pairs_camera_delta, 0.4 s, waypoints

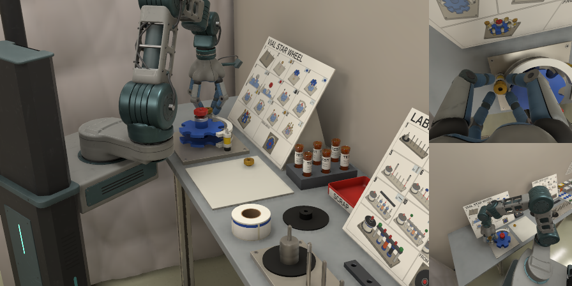R -19 -109 1758, 3 92 40, -60 34 -72, 38, tips 0 -28 157, 29 0 157, 0 29 157, -29 0 158. Base. Camera 687, -4 -92 -40

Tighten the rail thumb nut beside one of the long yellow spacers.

position x=+0 y=+0 z=+0 rotation rx=+0.1 ry=+3.1 rz=+1.3 grip=-14 thumb thumb_x=+0 thumb_y=+7 thumb_z=+0 index index_x=-8 index_y=+0 index_z=+0 middle middle_x=+0 middle_y=-7 middle_z=+0 ring ring_x=+8 ring_y=+0 ring_z=+0
